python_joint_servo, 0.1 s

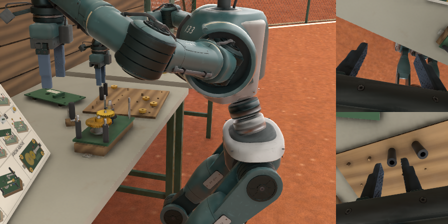R joints 97 64 -107 86 -86 80 30, 485 -415 90, 0 0 -100, -16 -99 0, 31. L joints 119 62 -93 100 -72 110 -139, 416 322 317, 0 0 -100, 0 -100 0, 80. Torso joints 345. Base. Camera 118 1154 559, 5 -93 -35, -100 -6 2
right.servo_j([1.687, 1.118, -1.865, 1.493, -1.507, 1.390, 0.526])
right.gripper.move(0.031)
left.servo_j([2.075, 1.080, -1.620, 1.752, -1.252, 1.914, -2.418])
left.gripper.move(0.080)
torso.move(0.345)
base.move(0.000, 0.000, 0.000)

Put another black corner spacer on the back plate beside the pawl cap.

right.servo_j([1.682, 1.119, -1.866, 1.495, -1.509, 1.384, 0.527])
